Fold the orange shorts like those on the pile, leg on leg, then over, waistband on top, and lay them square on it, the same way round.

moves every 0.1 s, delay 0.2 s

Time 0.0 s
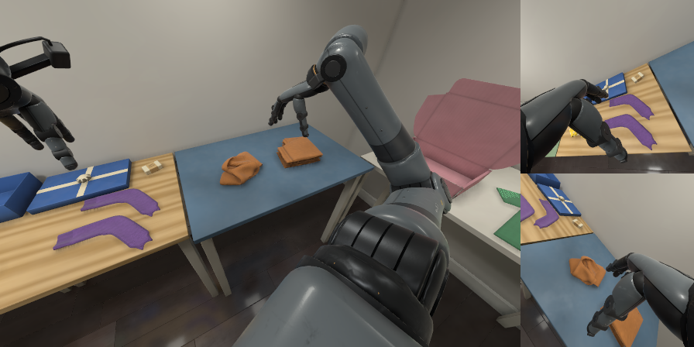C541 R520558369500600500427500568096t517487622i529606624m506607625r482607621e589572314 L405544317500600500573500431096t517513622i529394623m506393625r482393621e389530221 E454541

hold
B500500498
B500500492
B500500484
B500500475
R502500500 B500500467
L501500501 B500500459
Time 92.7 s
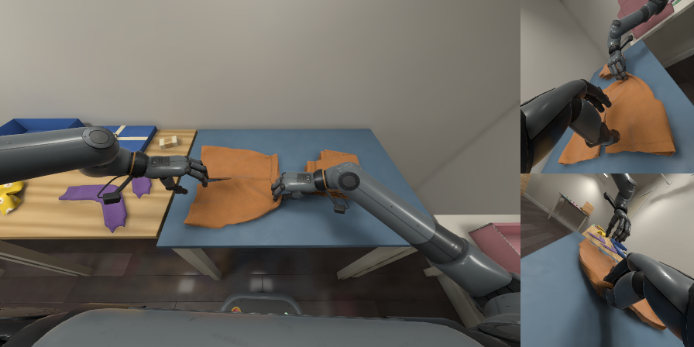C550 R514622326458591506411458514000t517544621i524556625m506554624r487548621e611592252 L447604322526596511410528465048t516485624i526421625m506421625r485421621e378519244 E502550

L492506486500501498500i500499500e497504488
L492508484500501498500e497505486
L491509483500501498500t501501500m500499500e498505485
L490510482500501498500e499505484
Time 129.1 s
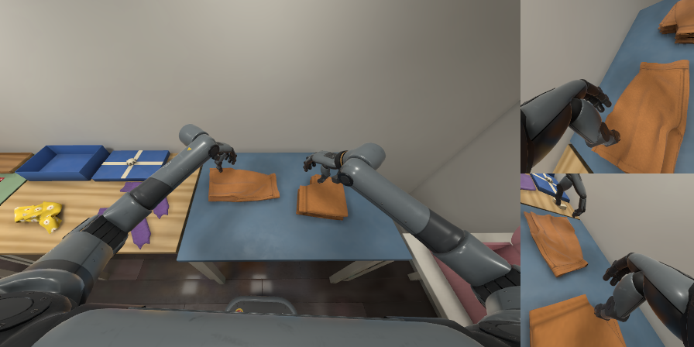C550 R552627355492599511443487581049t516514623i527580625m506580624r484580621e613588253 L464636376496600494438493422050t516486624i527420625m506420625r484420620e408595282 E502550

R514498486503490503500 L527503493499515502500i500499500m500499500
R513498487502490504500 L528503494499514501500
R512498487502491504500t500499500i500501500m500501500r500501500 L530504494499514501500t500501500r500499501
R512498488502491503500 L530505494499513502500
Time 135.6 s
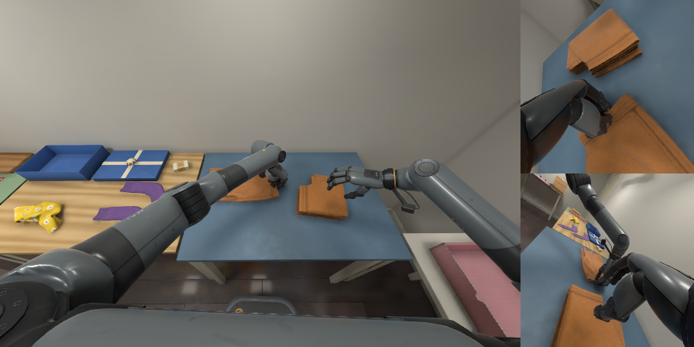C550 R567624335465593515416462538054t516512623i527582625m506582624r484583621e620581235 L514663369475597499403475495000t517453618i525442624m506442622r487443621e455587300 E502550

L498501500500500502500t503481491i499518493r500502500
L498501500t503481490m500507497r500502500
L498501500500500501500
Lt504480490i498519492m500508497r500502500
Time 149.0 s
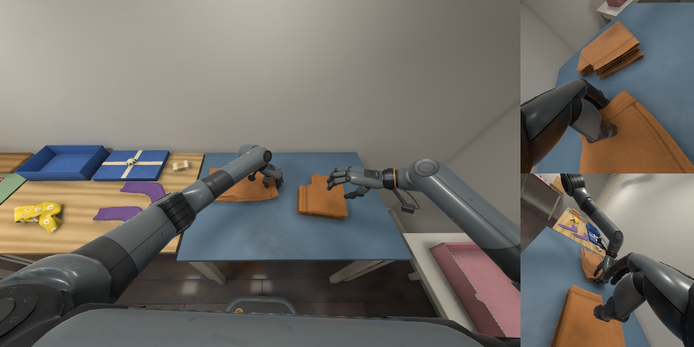C550 R567624335465593515416462538054t516512623i527582625m506582624r484583621e620581235 L511663369494600500401494492020t517473624i525436625m506437625r486438621e445594297 E502550

L496503500500500502500t500493499i499506499m500506499r500504499
L496503500500500503500t500493499i499507499m500507499r501506499
L496502499499500503500t500494500
Lt500494500i499506500m500506500r500505500
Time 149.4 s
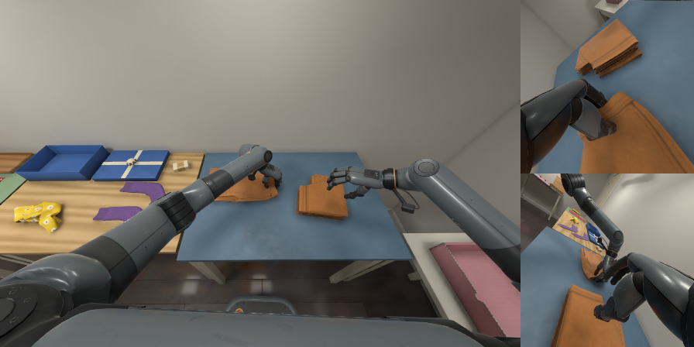C550 R567624335465593515416462538054t516512623i527582625m506582624r484583621e620581235 L510663369490599499401490492009t516468624i524443625m506442625r487444621e445593297 E502550

L498503500500500501500t501499499i499506499m500507499r500505500
Lt501499499i499507499m500507499r500505500
Lt501493498i499507498m500503498r500505500
Lt502478494i499510496m500505497
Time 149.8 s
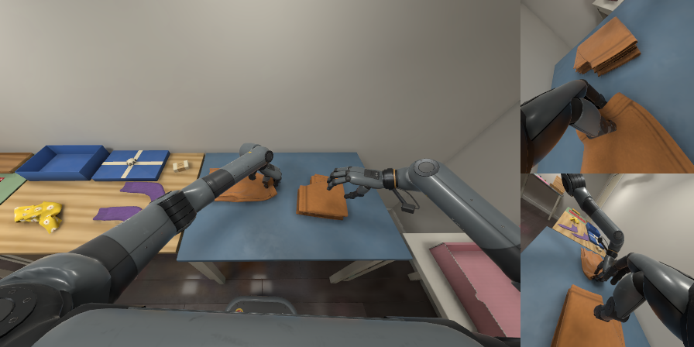C550 R567624335465593515416462538054t516512623i527582625m506582624r484583621e620581235 L510663369488599499401488492007t516471624i524447625m506447626r487450621e445593297 E502550

Lt504465487i499516492m500508495
Lt505461482i499518490m500510494
Lm500509495
hold
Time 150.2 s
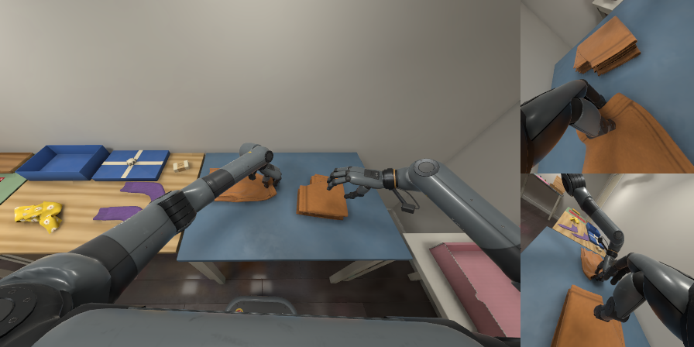C550 R567624335466593515416462538054t516512623i527582625m506582624r484583621e621581235 L509663369488599499401488492000t515464623i524450624m506448624r487452621e446593297 E502550

hold
L499499500
L498494499499500499500
L497490500499501499500
L496486500500501499500
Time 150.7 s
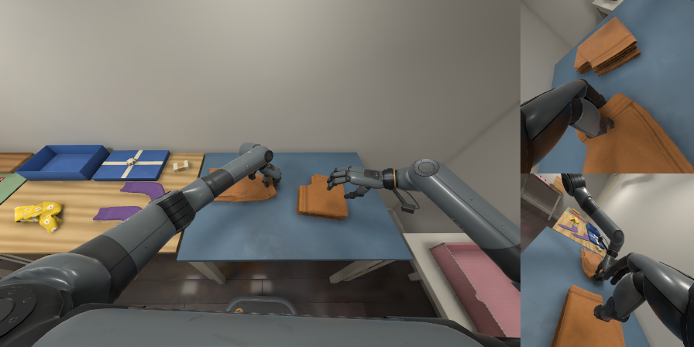C550 R567624335465593515416462538054t516512623i527582625m506582624r484583621e620581235 L509662368489599499401489492000t515463623i524449624m506448624r487452621e444593297 E502550

L495484499500501498500
L494485499
L492485500500501499500
L491485500500501499500m500510495
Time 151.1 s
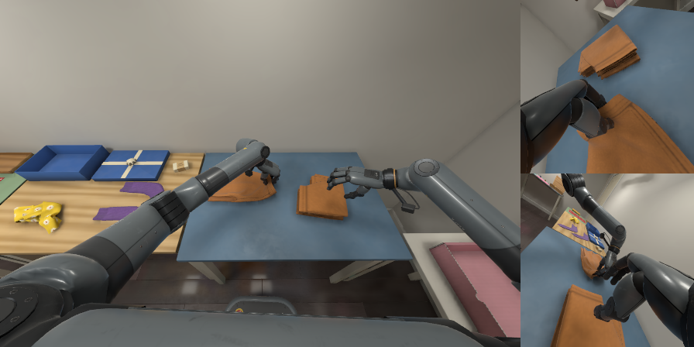C550 R567624335465593515416462538054t516512623i527582625m506582624r484583621e621581235 L507656368491600499401490493000t515463623i524449624m506448624r487452621e440593297 E502550

L490486499500501498500
L490488499
L490490500
L491492500500500499500
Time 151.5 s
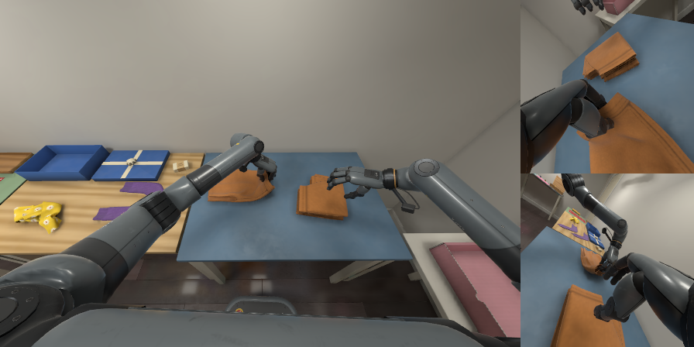C550 R567624335465593515416462538054t516512623i527582625m506582624r484583621e621581235 L503650368493600499400493494000t515463623i524449624m506448624r487452621e434593296 E502550

L495495500
hold
hold
hold
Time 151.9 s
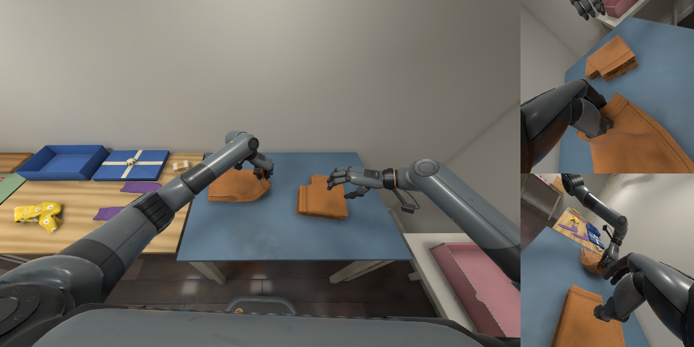C550 R567624335465593515416462538054t516512623i527582625m506582624r484583621e621581235 L501648368494600499400494494000t515463623i524449624m506448624r487452621e432593296 E502550

L496496499
L492492499500501499500
L490489500
L490489500500500499500
L488489500500500498500
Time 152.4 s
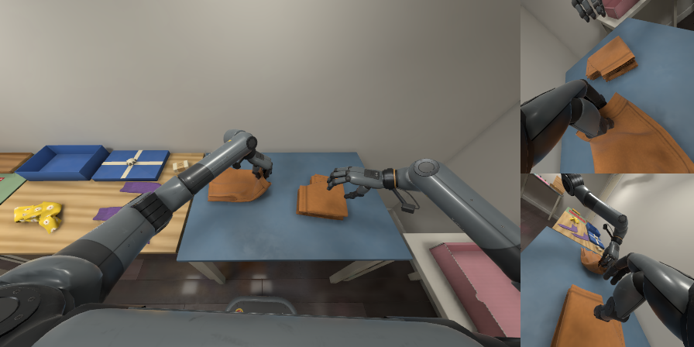C550 R567624335465593515416462538054t516512623i527582625m506582624r484583621e620581235 L498645368494600500400494495000t515463623i524449624m506448624r487452621e429593295 E502550

L487488499
L486488500499500498500t507467484
L486488500499500498500
L484488500500500498500i499518491
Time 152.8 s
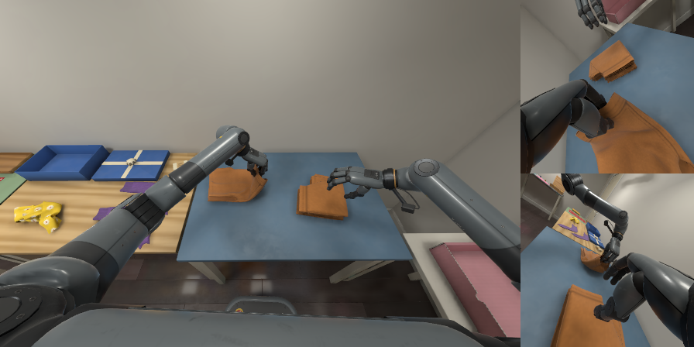C550 R567624335465593515416462538054t516512623i527582625m506582624r484583621e620581235 L493640368497600500400497495000t515462623i524449624m506448624r487452621e425592294 E502550

L483488499500500498500
L482488499500500497500
L481488500500500497500
L480488500500500497500
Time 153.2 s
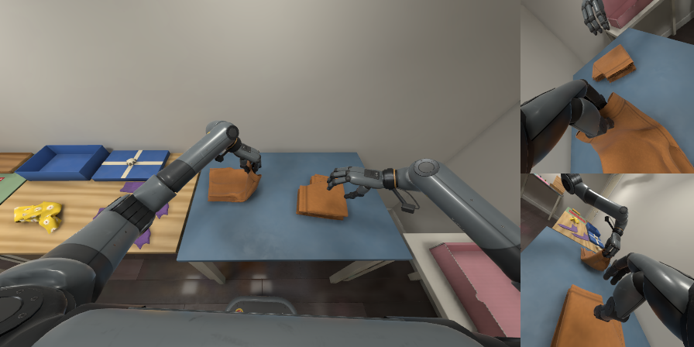C550 R567624335465593515416462538054t516512623i527582625m506582624r484583621e621581235 L486634368501600500400501495000t515462623i524449624m506447624r487452621e419592292 E502550

L479488500500500496500
L478489499500500496500
L477491499500500496500
L477494499500500496500
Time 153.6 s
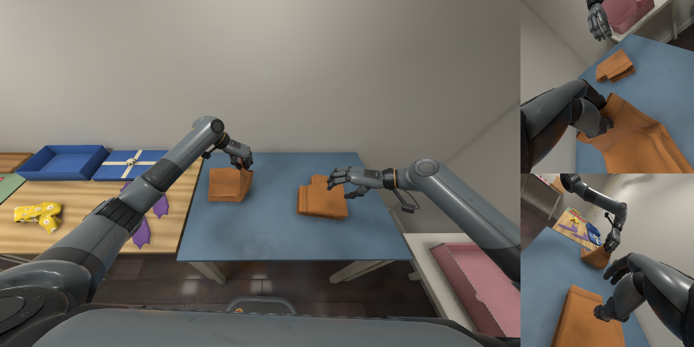C550 R567624335465593515416462538054t516512623i527582625m506582624r484583621e620581235 L478630368506600500400506495000t515462623i524449624m506447624r487452621e413591289 E502550

L477497500500500496500
L477501500500500495500
L476504500500500495500
L476506499499499495500
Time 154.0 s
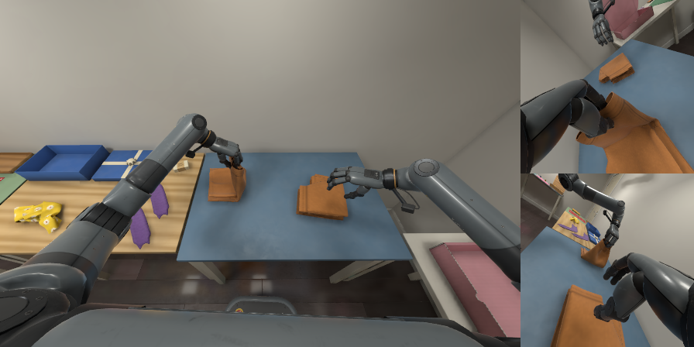C550 R567624335465593515416462538054t516512623i527582625m506582624r484583621e621581235 L468628367512599501401512495000t515462623i524449624m506447624r487452621e408591286 E502550

L476507499500499495500
L477508499500500495500
L478508499500500495500
L481509499500499496500
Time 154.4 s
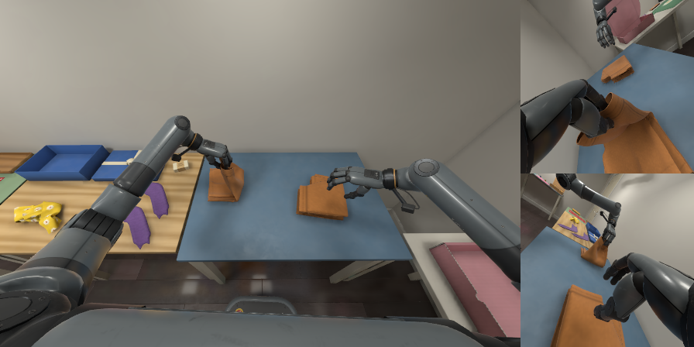C550 R567624335465593515416462538054t516512623i527582625m506582624r484583621e621581235 L458630367520598501402520494000t515462623i524449624m506447624r487452621e405592282 E502550

L482510500500499497500
L483510500500499497500i498519491
L485510499500500496500
L486512499500500497500m500511495
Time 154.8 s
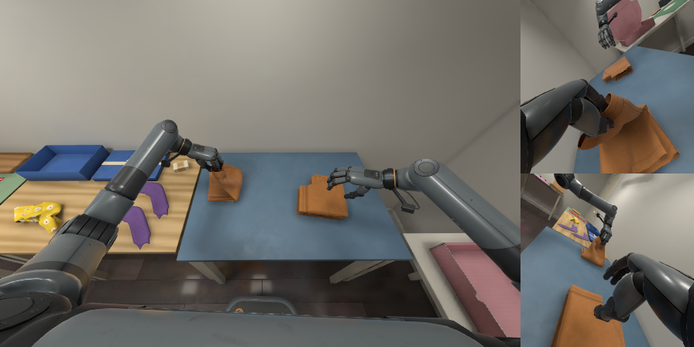C550 R567624335465593515416462538054t516512623i527582625m506582624r484583621e621581235 L450634367526597501404526493000t515462623i524449624m506447624r487452621e404593281 E502550

L487512500500499497500t507467484
L488512499500499497500
L489512499
L490511500501500498500
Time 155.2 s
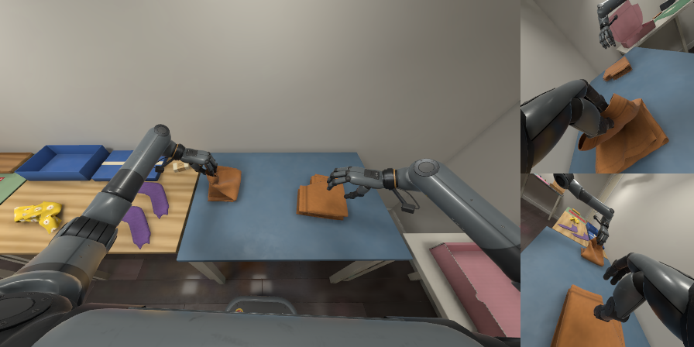C550 R567624335465593515416462538054t516512623i527582625m506582624r484583621e621581235 L444639367531595502405531493000t515462623i524449624m506447625r487452621e404594280 E502550

L492509500501500498500i498520490
L495506499
hold
L500500500
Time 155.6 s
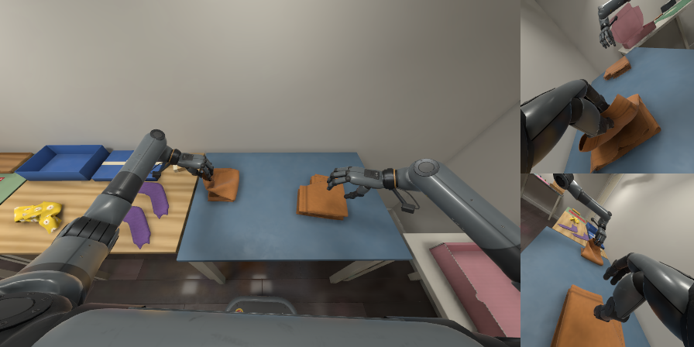C550 R567624335466593515416462538054t516512623i527582625m506582624r484583621e621581235 L440644366534594503406534493000t515462623i524449624m506447625r487452621e405594280 E502550

Lt507466483
L500500500500500499500
L497502500500499498500
L494504499500499497500m500512494
L492507499500500496500
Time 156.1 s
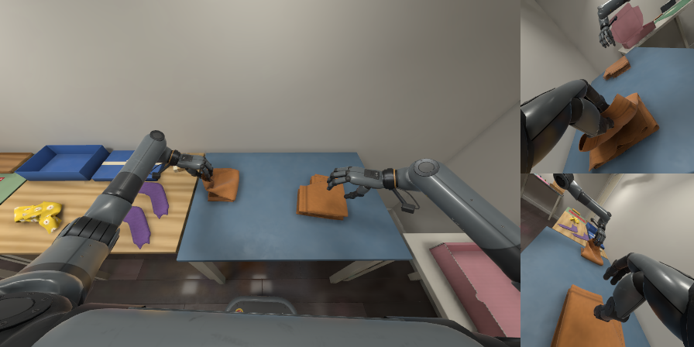C550 R567624335465593515416462538054t516512623i527582625m506582624r484583621e620581235 L440645366535594503407535492000t514462623i524449624m506447625r487452621e405594280 E502550

L492507499500500495500
L492508499500499495500
L491509499501498495500
L490510499501498494500
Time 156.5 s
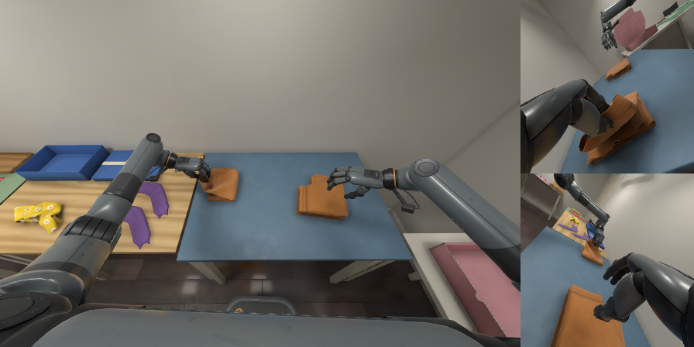C550 R567624335466593515416462538054t516512623i527582625m506582624r484583621e621581235 L437647366540591503409540492000t514462623i524449624m506447625r487452621e406594282 E502550

L490510499501498495500
L491510499500497496500
L492510498500497496500
L492509499501497497500
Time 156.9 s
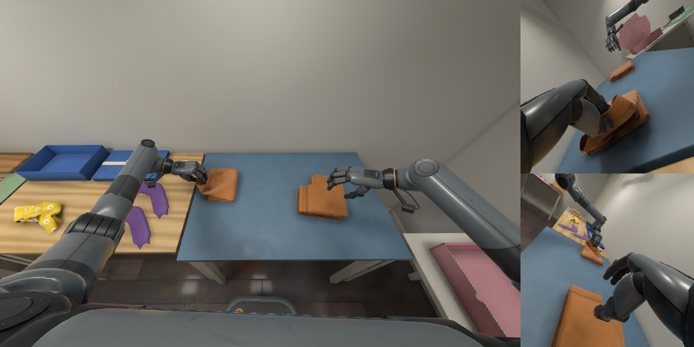C550 R567624335466593515416462538054t516512623i527582625m506582624r484583621e621581235 L433652366548588506413548489000t514462623i524449625m506447625r487452621e408594283 E502550

L493508500501496498500
L494508500500496498500
L495507499500497498500
L497503499
